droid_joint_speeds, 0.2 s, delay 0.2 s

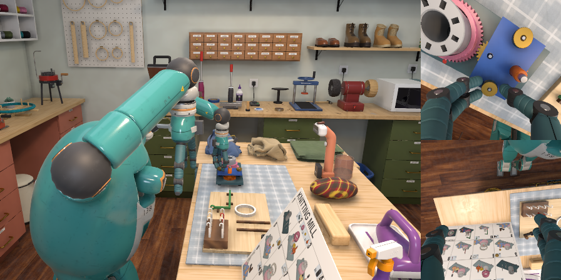R joints 118 88 -59 117 130 -112 -23, 307 -257 1218, 0 0 -100, 0 100 0, 126, tips 0 -75 146, 12 74 147, -12 74 147. L joints 51 107 -46 117 -78 77 -31, 355 438 959, 0 0 -100, 52 -86 0, 25, tips 0 21 145, 12 -20 146, -12 -20 146. Torso joints 468. Base. Camera 435 -989 1540, -9 95 -30, 100 9 1

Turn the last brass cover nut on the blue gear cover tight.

[0.00, 0.00, 0.00, 0.00, 0.00, 0.00, 0.00, 0.00, 0.000, 0.000, 0.000, 0.000, 0.000, 0.000, 0.000, 0.000, 0.000, -0.01, 0.01, -0.01, 0.00, 0.01, -0.03, 0.00, 0.87, 0.000, -0.007, -0.001, 0.000, 0.001, 0.000, 0.000, -0.004, 0.002, 0.000, 0.000, 0.000, 0.00]
